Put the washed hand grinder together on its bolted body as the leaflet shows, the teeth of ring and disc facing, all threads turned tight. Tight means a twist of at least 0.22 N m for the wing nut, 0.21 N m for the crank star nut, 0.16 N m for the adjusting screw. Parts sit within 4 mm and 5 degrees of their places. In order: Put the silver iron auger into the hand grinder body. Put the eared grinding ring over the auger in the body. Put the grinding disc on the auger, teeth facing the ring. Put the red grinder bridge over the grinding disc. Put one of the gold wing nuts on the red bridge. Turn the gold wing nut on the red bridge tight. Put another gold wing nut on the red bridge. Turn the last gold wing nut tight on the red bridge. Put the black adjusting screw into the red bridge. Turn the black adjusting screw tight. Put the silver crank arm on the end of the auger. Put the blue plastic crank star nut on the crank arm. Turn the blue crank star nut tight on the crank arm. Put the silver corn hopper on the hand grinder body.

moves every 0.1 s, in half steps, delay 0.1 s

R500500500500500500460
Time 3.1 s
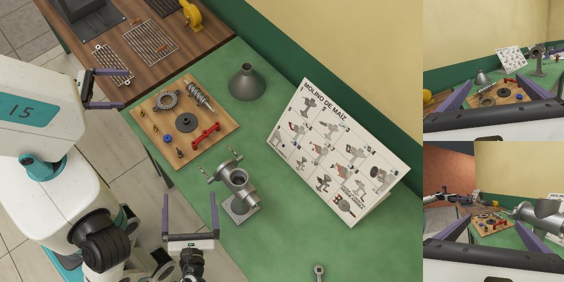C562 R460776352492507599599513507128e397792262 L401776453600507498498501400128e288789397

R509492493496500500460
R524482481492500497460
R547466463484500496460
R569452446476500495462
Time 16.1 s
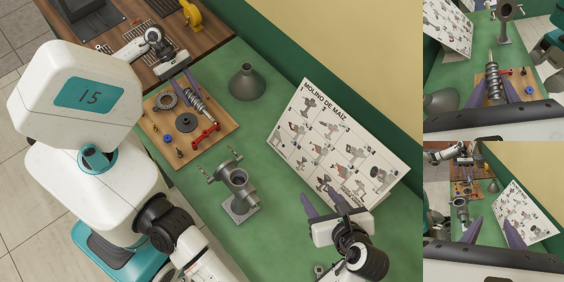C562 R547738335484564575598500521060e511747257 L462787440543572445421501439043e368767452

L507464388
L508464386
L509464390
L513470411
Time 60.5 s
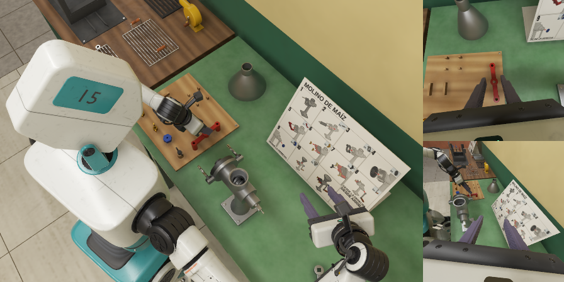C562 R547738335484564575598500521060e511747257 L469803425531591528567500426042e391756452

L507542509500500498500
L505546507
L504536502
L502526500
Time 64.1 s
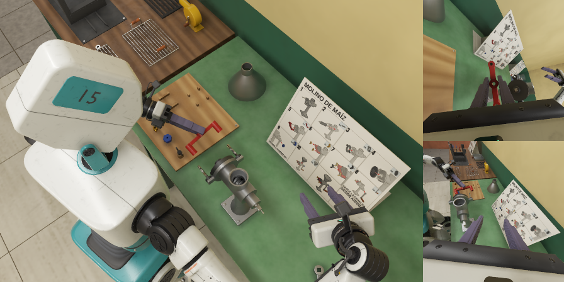C562 R547738335484564575598500521060e511747257 L470781407589534469524408469026e337768447

L496484485478508483500e491476511
L497486490480506485500e491506493
L500484482478506485500e494552463
L504480468472510483500e501584440
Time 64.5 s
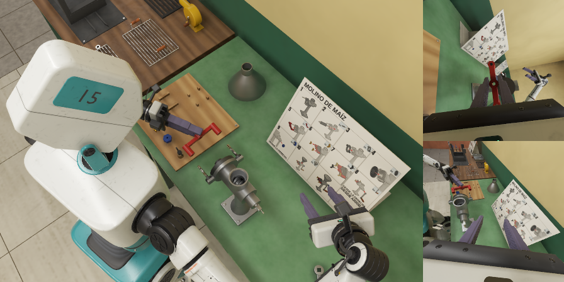C562 R547738335484564575598500521060e511747257 L469778405590516460511402485026e334766447

L511482461478508483500e514572449
L521488462489504491500e525538479
L522496466497502496500e528512501
L517498474e525502509
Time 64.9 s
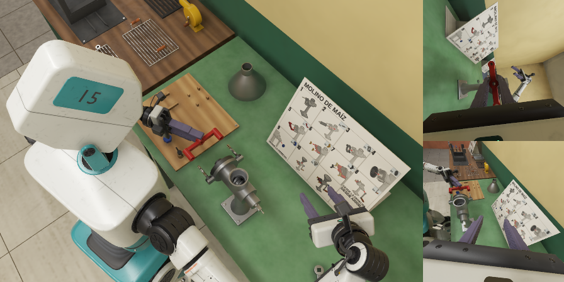C562 R547738335484564575598500521060e511747257 L471775397589501454501400499026e337779438

L512498483e517500508
L507496489
L505498493
hold
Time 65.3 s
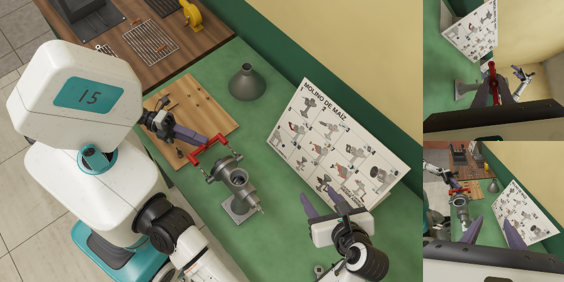C562 R547738335484564575598500521060e511747257 L474775393589500454500400500026e341779440

L500498500498500500500
hold
hold
hold
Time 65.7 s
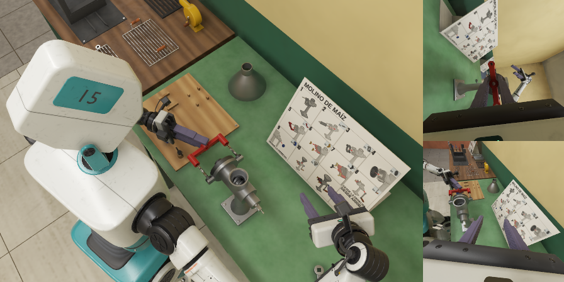C562 R547738335484564575598500521060e511747257 L474775393589500454500400500026e341779440

L500498498
L502498496
L505498493
L507498491
L507498491
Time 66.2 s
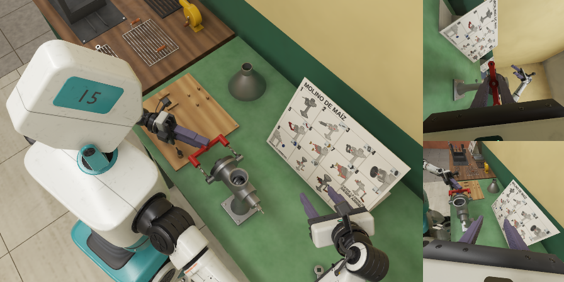C562 R547738335484564575598500521060e511747257 L475775392589500454500400500026e342779441

L507498491
L507498491
L505498491
L505498491
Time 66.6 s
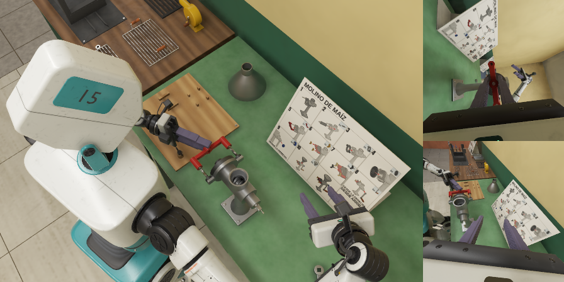C562 R547738335484564575598500521060e511747257 L477775390589500454500400500026e345778442

L507498491
L507498489
L507498491
L507498491
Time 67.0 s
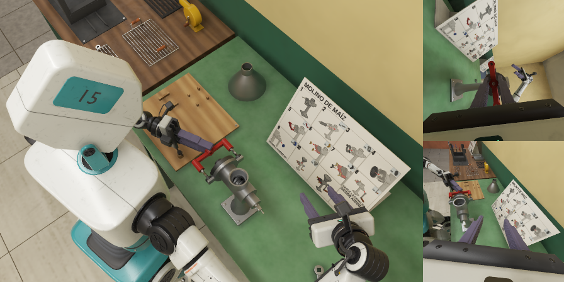C562 R547738335484564575598500521060e511747257 L478775388589500454500400500026e347777444

L507500491
L507498491
L507498491
L507498491
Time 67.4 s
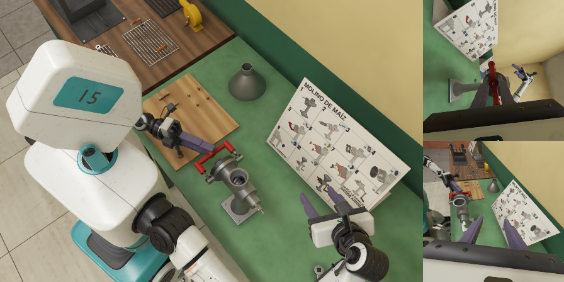C562 R547738335484564575598500521060e511747257 L480775386589500454500400500026e351774447

L507498491
L505498491e527464525
L505498491e528468521
L507498491e521482513
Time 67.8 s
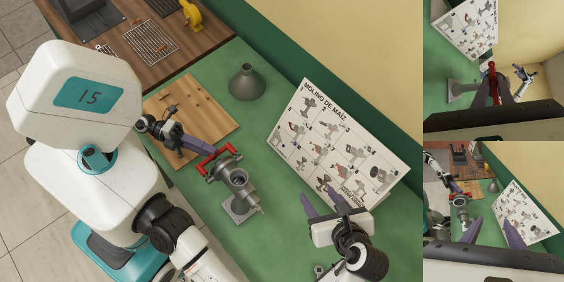C562 R547738335484564575598500521060e511747257 L481775384589500454500400500026e356768452

L507498489e519492506
L507498489e518494504
L507498491e516494504
L507498493e516494504
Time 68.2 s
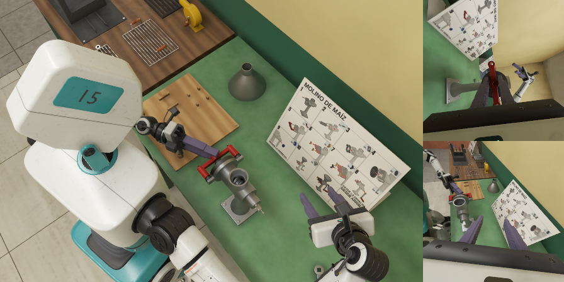C562 R547738335484564575598500521060e511747257 L483775382589500454500400500026e360765454

L505498491e516494504
L505500493e512496501
L500500500e498500500
Le496502500
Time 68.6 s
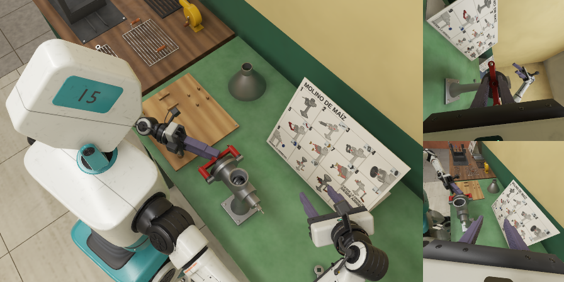C562 R546738335484564575598500521060e511747257 L483775382589500454500400500026e363763455

L500498500e498502500
Le502500500
hold
hold
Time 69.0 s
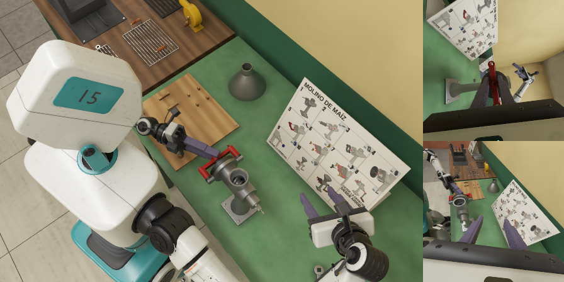C562 R547738335484564575598500521060e511747257 L483775381589500454500400500026e362763455

L500500498500500500516
hold
hold
hold
hold
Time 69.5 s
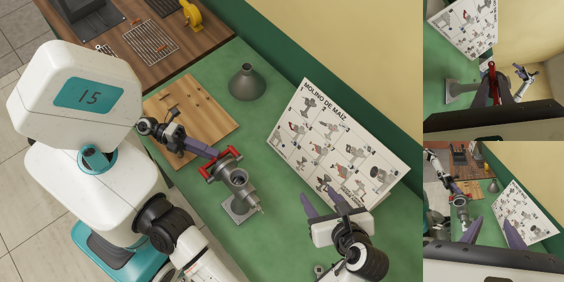C562 R547738335484564575598500521060e511747257 L483775381589500454500400500026e363763455

hold
L498500502e494506497
L488498513e471516490
R500500500 L478500530500500500493e444530479
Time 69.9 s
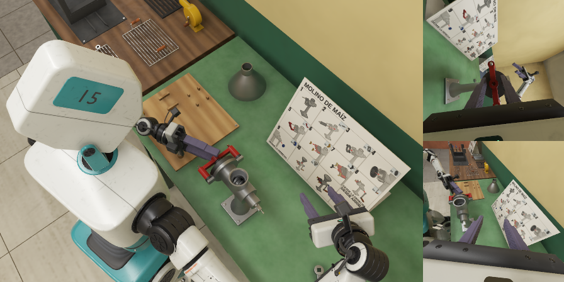C562 R547738335484564575598500521060e511747257 L483775381589500453500400500042e362764455

L470506545501500506500e428530475
L467514555500500516500e424534465
L467518556501500522500e436512478
L471526555500498532500e463470508
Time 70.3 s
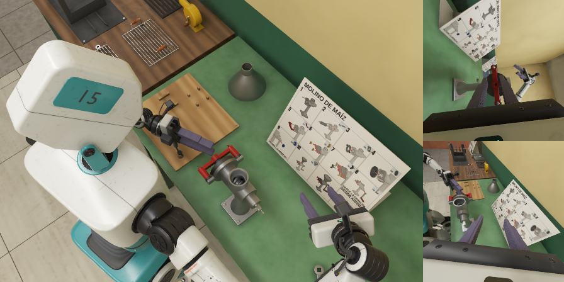C562 R547738335484564575598500521060e511747257 L477776390588505454506400500035e348770449

L477532558501496540500e483446526
L476536564501494546500e491442527
L469544571502492555500
L463546576503488559500
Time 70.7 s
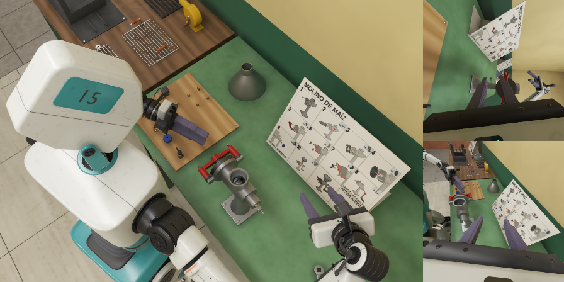C562 R547738335484564575598500521060e511747257 L471783403584531456534406499035e342761453

L455546573503484561500
L444546566505482561500
L433544558507482559500
L423542551509480558500
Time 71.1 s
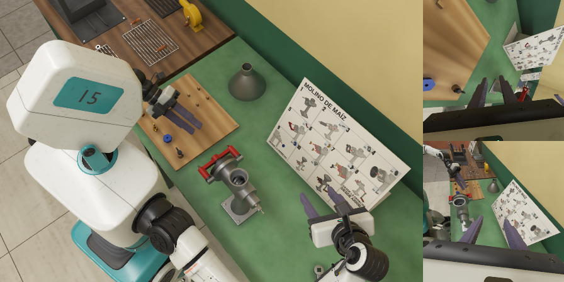C562 R547738335484564575598500521060e511747257 L461793419567566465571430504035e343751457

L414542546511478556500
L405542539513478556500
L397540534515476556500e511472509
L400536528516476550500
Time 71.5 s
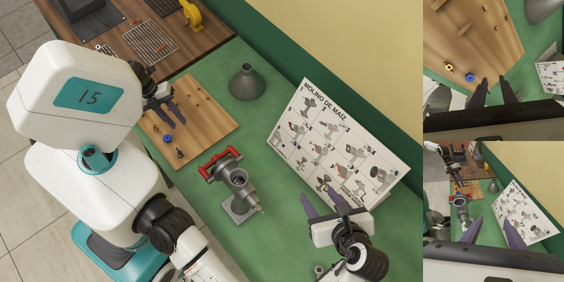C562 R547738335484564575598500521060e511747257 L443802430538590481592464513035e344745459

L410530526517478544500
L429524520514484536500
L448518512511488525500
L463514506506492517500
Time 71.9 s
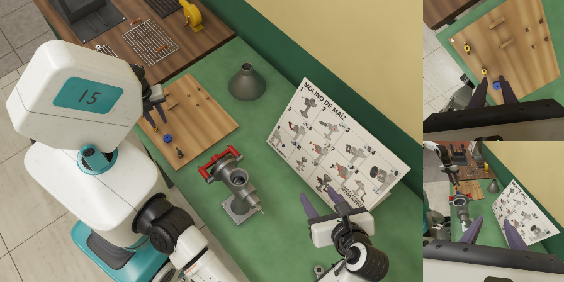C562 R547738335484564575598500521060e511747257 L424808436509599496596492527035e346741460

L477508503505496511500
L488504503503498506500
hold
hold
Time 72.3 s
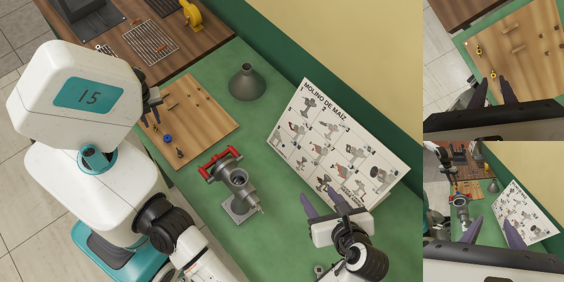C562 R547738335484564575598500521060e511747257 L418810437500600500595500531035e347741460

L500500500
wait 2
L500524502
L500546502498498500500
L500548500
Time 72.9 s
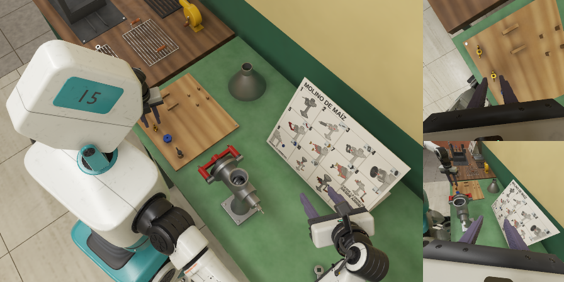C562 R547738335484564575598500521060e511747257 L418812437500600500595500531035e347742460

L502538500
L502526500
L500516500
L500508500
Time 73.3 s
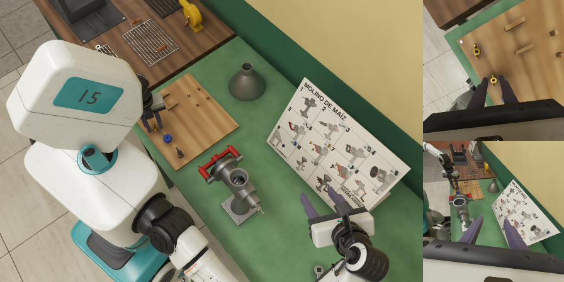C562 R547738335484564575598500521060e511747257 L418821437500600499595500532035e347746459

hold
hold
L500500500500500500465
hold
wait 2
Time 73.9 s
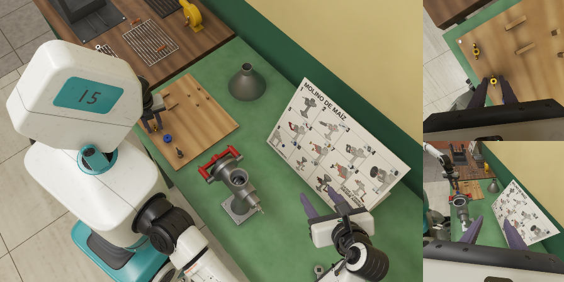C562 R547738335484564575598500521060e511747257 L418822437500600499595500532035e347746459

hold
hold
hold
hold
L500480500
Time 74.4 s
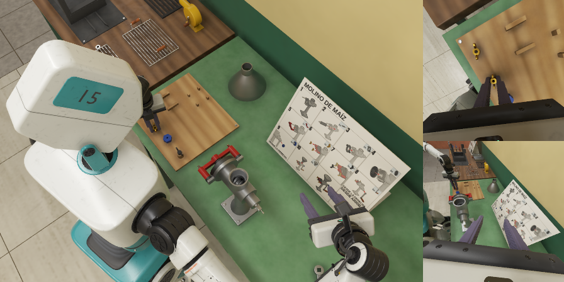C562 R547738335484564575598500521060e511747257 L418822437500600499595500532017e347746459

L500456500
L504430497498502498500e501466506
L507418489493504495500e497462506
L519426474483508488500e492472501
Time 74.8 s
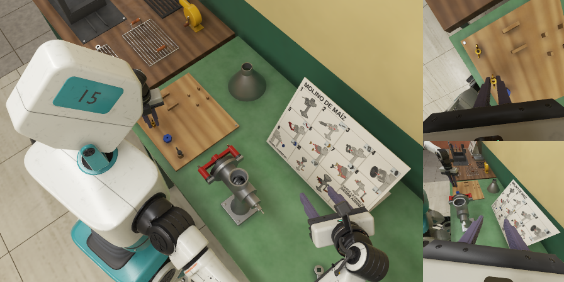C562 R547738335484564575598500521060e511747257 L419811437502600499595499531017e346743460

L531444459474514481500
L543460447467520472500
L548470439462524465500
L550472435463524459500
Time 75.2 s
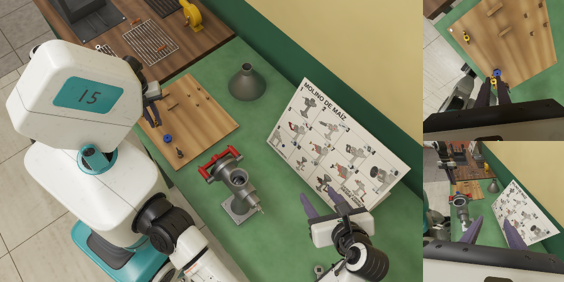C562 R547738335484564575598500521060e511747257 L426799427516596477597488520017e343739460

L550470435463522457500
L550468433465520456500
L552466436465518454500
L550466437465518454500
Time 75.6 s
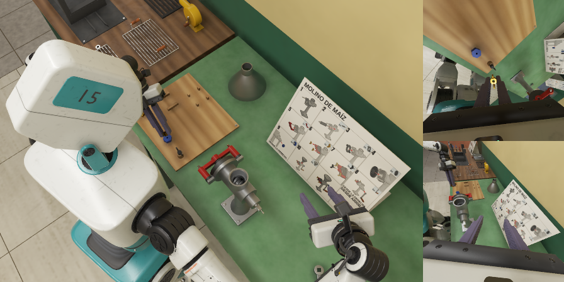C562 R547738335484564575598500521060e511747257 L437792413538577449592462511017e338744457

L548466439467516452500
L548464439470512450500
L548464439470510450500
L547462441470510448500
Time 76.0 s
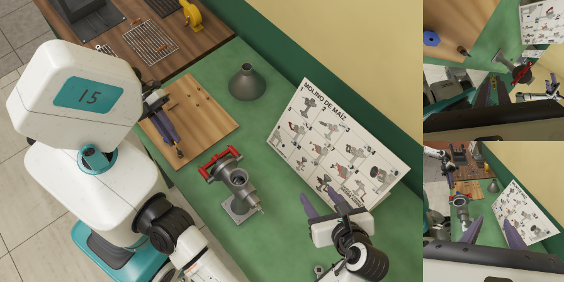C562 R547738335484564575598500521060e511747257 L448785399554545429574434514017e336753454

L545462443472508448500
L543466445475504453500
L543472445479500459500
L538482448487500474500
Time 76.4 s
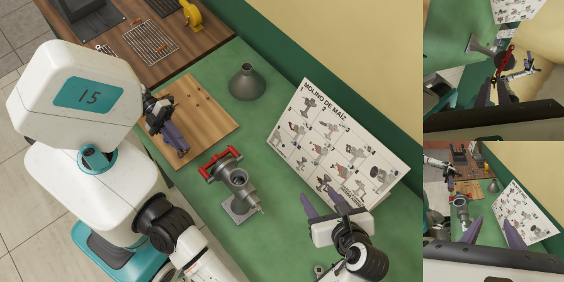C562 R547738335484564575598500521060e511747257 L458777387560509420547416526017e341770447

L533492456495500489500
L524498465
L517498476
L512500485500500500500
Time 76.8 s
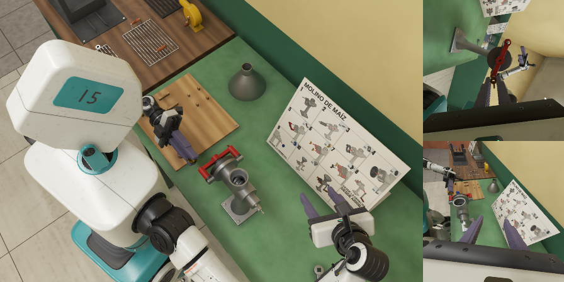C562 R547738335484564575598500521060e511747257 L464775378560500420540414530017e349779443

L507500491
hold
L500500498
hold
hold
